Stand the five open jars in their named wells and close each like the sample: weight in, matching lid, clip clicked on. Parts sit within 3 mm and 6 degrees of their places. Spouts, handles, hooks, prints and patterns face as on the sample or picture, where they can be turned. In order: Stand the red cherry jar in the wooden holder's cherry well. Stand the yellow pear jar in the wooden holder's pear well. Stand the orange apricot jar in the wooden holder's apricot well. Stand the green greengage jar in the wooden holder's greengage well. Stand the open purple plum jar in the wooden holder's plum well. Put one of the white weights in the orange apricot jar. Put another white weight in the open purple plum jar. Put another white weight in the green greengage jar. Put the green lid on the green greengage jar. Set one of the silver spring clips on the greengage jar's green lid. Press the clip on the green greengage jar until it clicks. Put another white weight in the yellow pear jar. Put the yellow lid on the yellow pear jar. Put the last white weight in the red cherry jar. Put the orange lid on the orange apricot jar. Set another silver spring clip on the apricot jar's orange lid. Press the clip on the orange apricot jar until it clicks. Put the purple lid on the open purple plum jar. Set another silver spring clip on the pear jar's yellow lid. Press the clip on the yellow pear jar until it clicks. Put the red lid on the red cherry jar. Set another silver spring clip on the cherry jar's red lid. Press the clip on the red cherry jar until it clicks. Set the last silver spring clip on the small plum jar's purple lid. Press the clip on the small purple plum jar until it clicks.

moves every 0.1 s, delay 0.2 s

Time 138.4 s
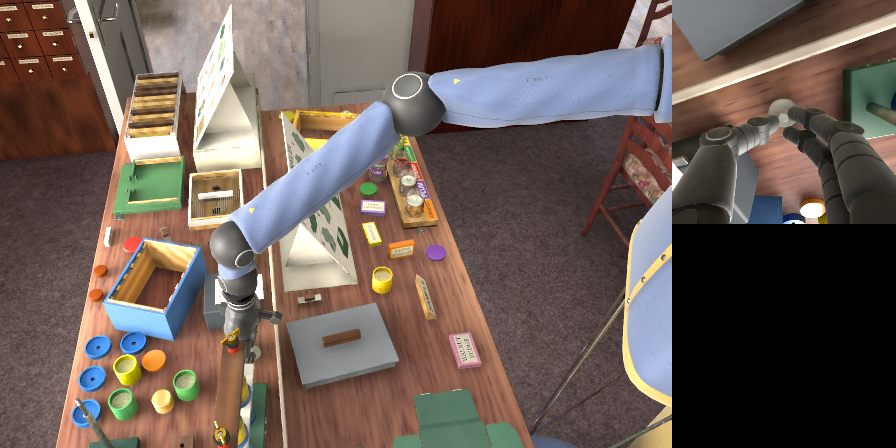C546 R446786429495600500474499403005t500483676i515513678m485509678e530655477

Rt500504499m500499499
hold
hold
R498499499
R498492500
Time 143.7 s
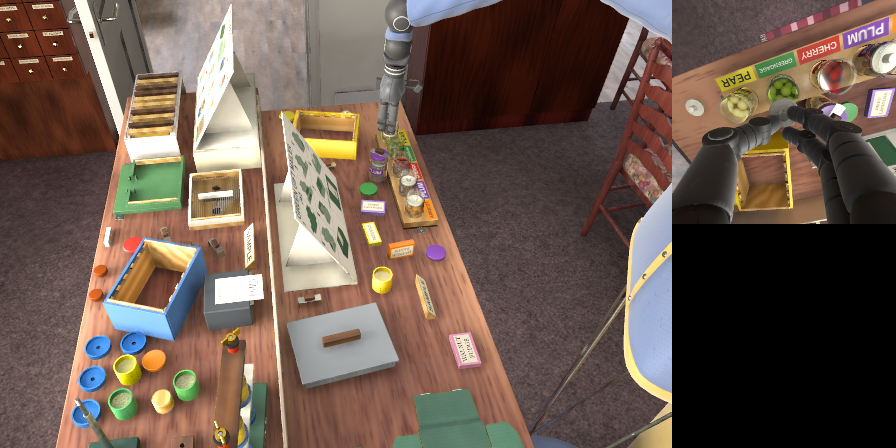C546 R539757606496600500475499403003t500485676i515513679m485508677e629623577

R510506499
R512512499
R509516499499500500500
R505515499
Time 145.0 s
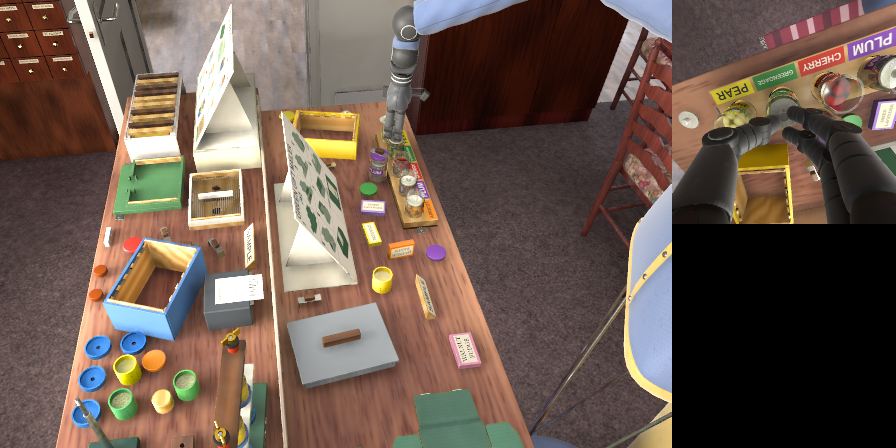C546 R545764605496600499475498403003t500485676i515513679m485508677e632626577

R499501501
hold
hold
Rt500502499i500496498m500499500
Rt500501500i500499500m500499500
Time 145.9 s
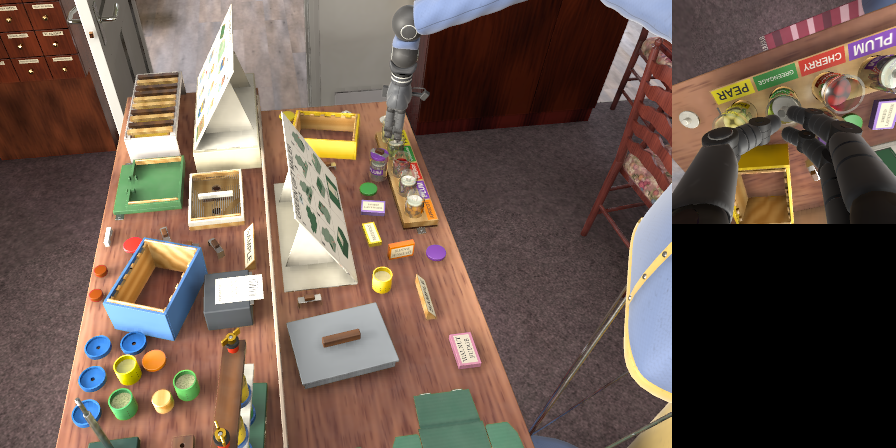C546 R545764605496600499475498403005t500484677i515514679m485509677e632626577

Ri500504500
Rm500504500
Rm500502500
hold
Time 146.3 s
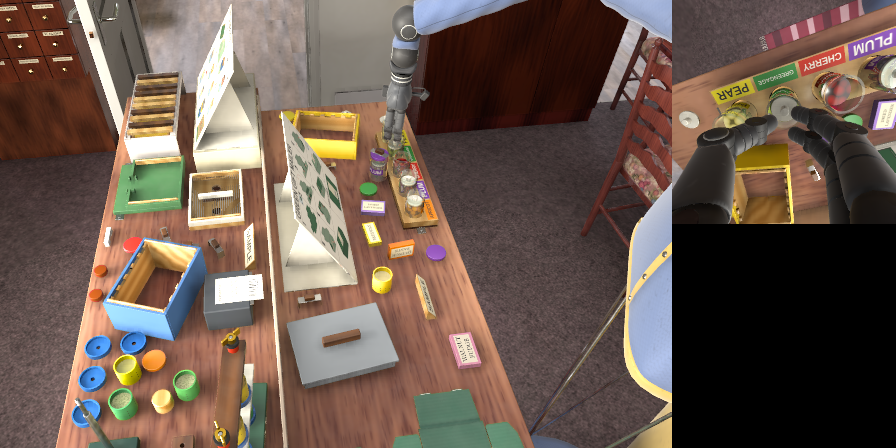C546 R545764605496600499475498403016t500480677i515519679m485518678e632626577

hold
R498497500
R497492498
R493485491500499500500
R488482482500497500500t500496500i500504499m500504500
R482484472500488499500t500487500i500512499m500513500e513482502
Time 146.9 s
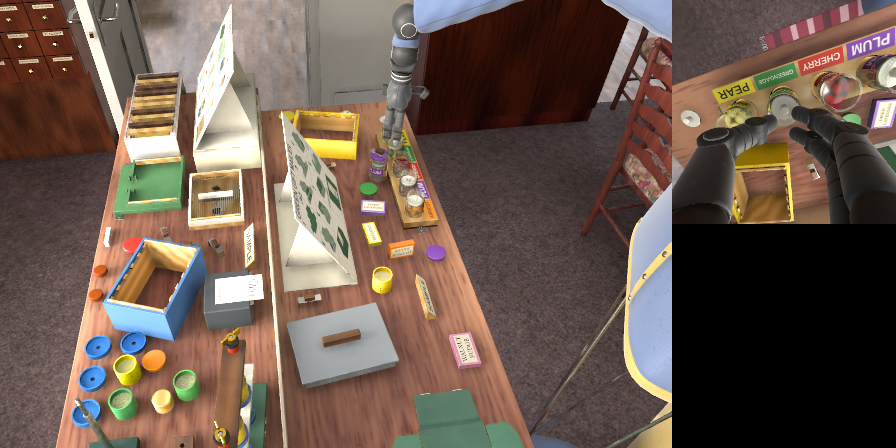C546 R544761604496600499475498403016t500480677i515519679m485518678e633624578

R479489465500479499500t500480500i500520500m500520500
R477495464500473499500t500482500i500519500m500519500
R479500466500471498500i500512500
R480507467501470498500
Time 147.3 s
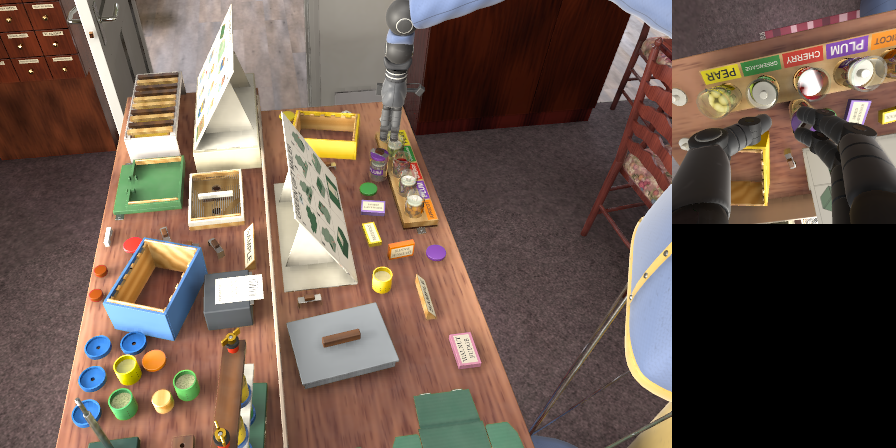C546 R537755592496600499496499400046t500465677i515533678m485533678e628620577

R481515470501471499500e495494499
R483523473500470499500e492495498
R485529476500471499500
R488535481501473499500
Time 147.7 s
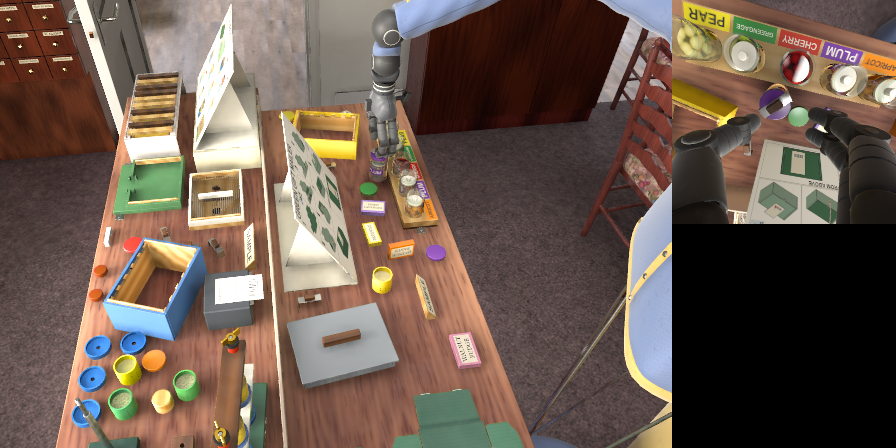C546 R529758579498600499538500408061t500457677i515541678m485541678e617620574

R490537485501477500500
R493535489500485500500
R496529493500494500500
R498520497
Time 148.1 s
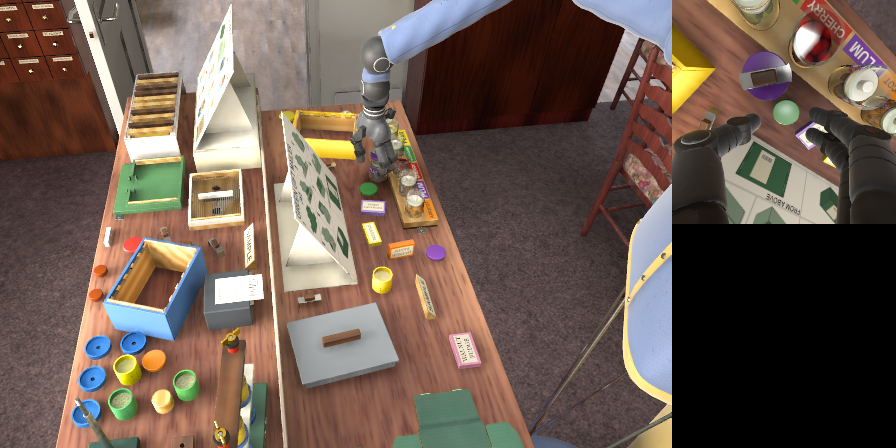C546 R525772571500600500569500428061t500457677i515541678m485541678e607626570

R497513499
hold
hold
hold
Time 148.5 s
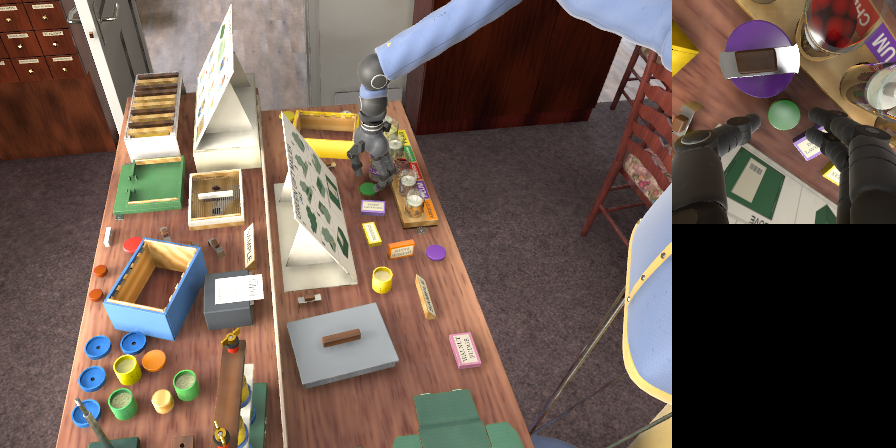C546 R524780570500600500571500430061t500457677i515541678m485541678e605630569

R499502500
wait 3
R498507500
R497512500
R498518500
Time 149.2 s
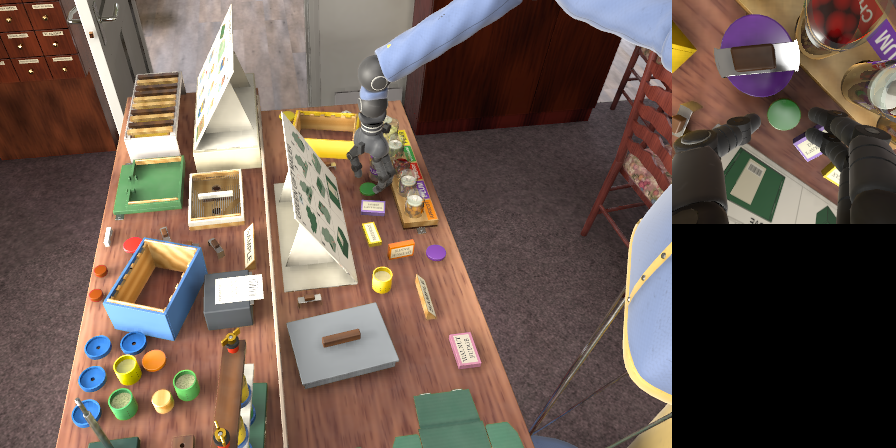C546 R524780569500600500571500430061t500457677i515541678m485541678e605630569

R498520501
R499517501e511497505
R498511501e512493506
Re516493508
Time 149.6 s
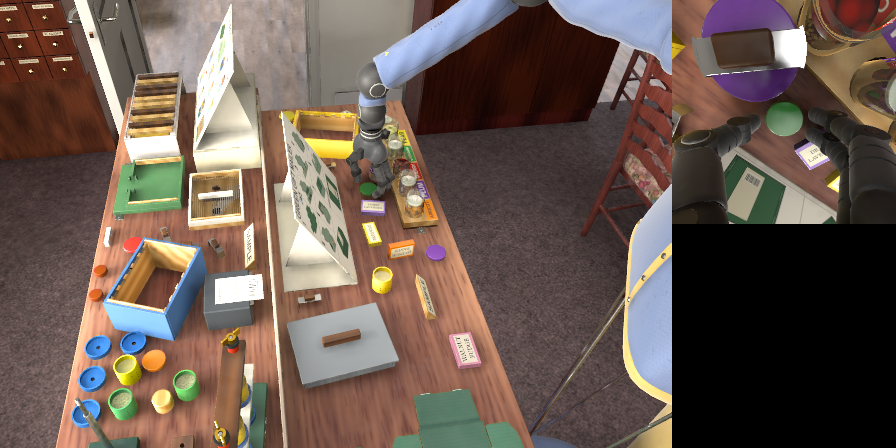C546 R523787569500600499571500430061t500457677i515541678m485541678e602634567

hold
hold
R499503500
Rt500504500i500496500m500496500
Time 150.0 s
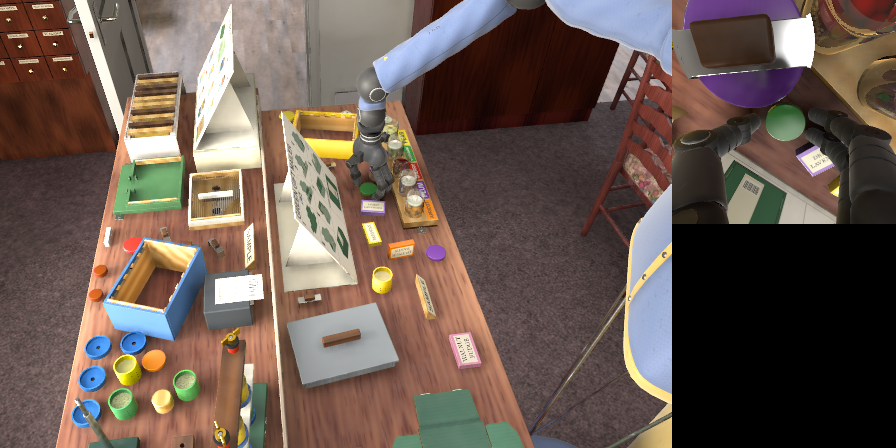C546 R523788570500600500571500429061t500457677i515541678m485541678e602634567

Rt500505500i500495500
Rm500495500
Rt500505500i500495500m500495500
Rt500505500i500495500
Rt500505500i500495500m500496500
Rt500505500i500495500m500495500
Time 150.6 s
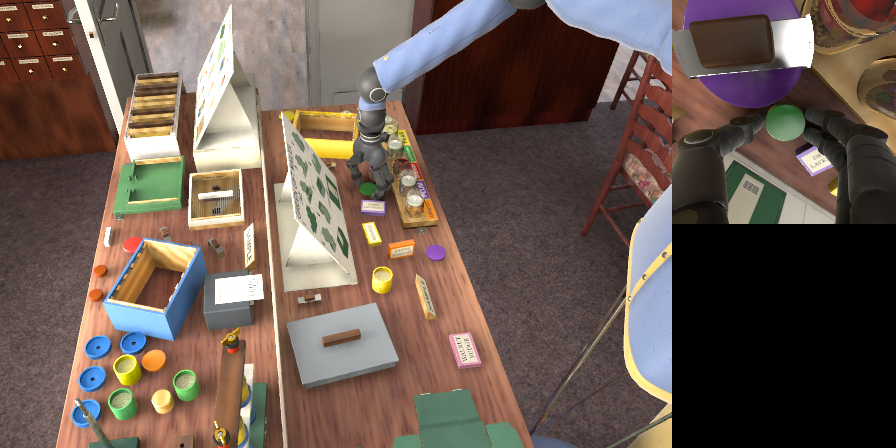C546 R523788570500600500571500430052t500462677i515536678m485537678e602634567

R499503500t500505500i500500501
Rt500500499m500496500
Rt500506498i500496499
Rt500517495i500488497m500489497
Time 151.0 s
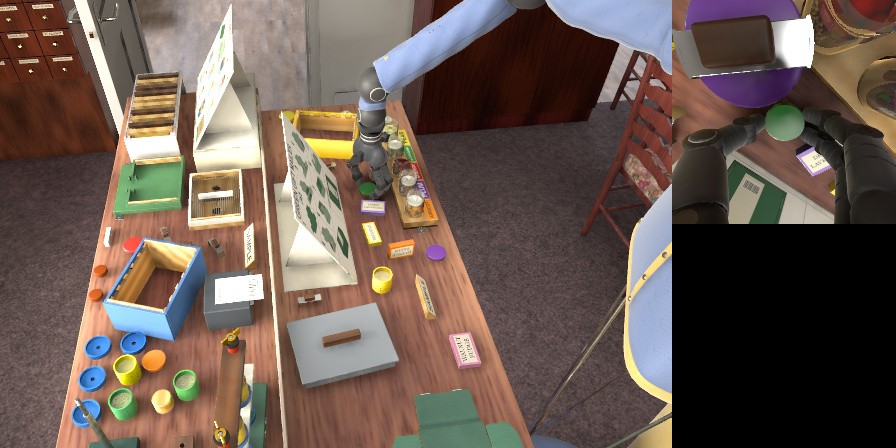C546 R523788570500600500571500429046t500465677i515534678m485533678e602634567

Rt500527491i500480494m500482494
Rt500527491i500479494m500480494
Rt500527491i500478494m500479494
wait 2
R499498500
R499491500
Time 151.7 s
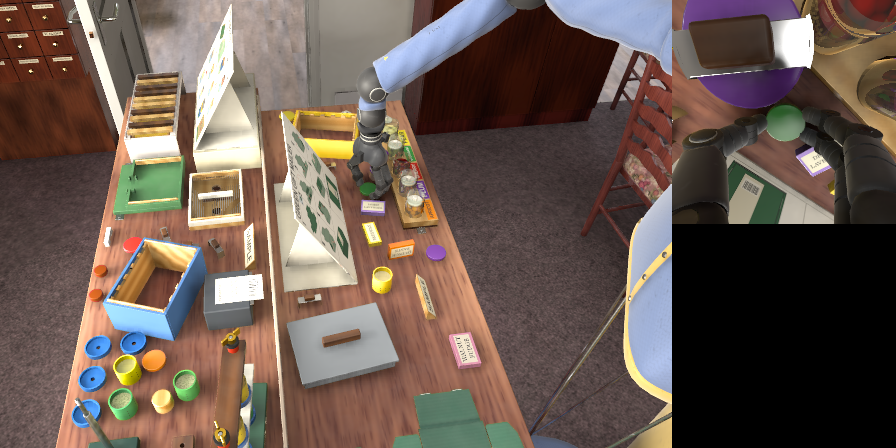C546 R523788570500600500571500430042t500467676i515532678m485532678e602634567

R499480501
R499469502
R500459504
R503453508e535462516
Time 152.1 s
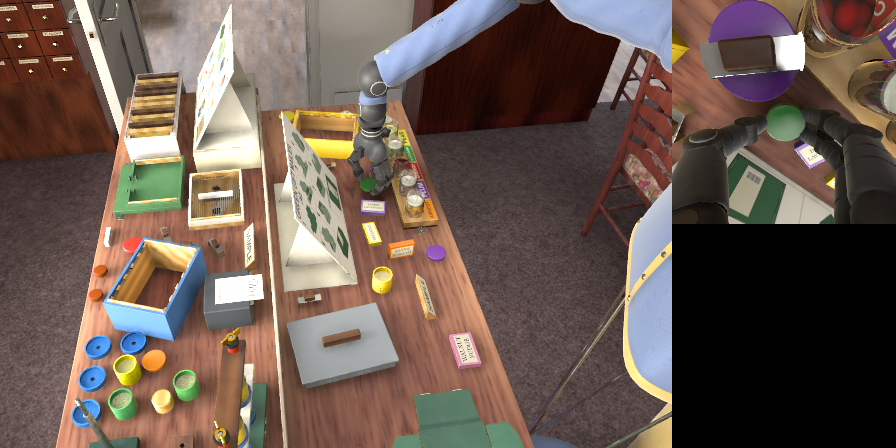C546 R524779570500600500571500430042t500467676i515532678m485532678e605629569

R508453517
R512458525
R518470534500500499500
R521480541e549487516
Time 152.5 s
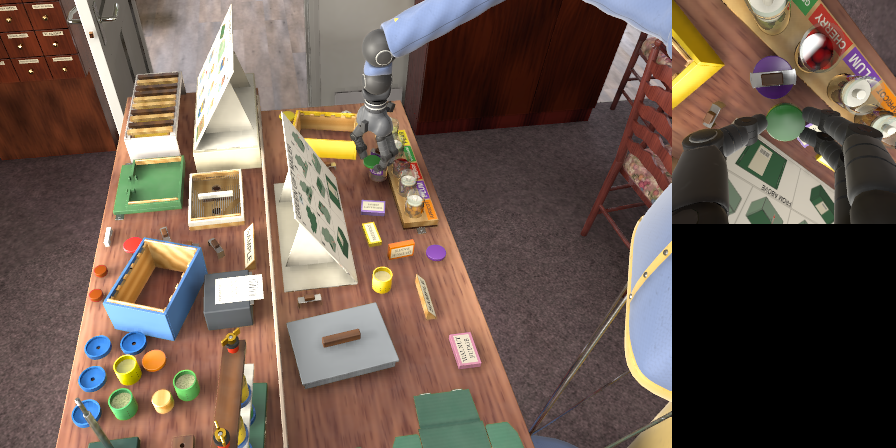C546 R528760576499600500571500430042t500467676i515532678m485532678e614618573

R524491545e550498516
R523498543
R518506534
R512511524
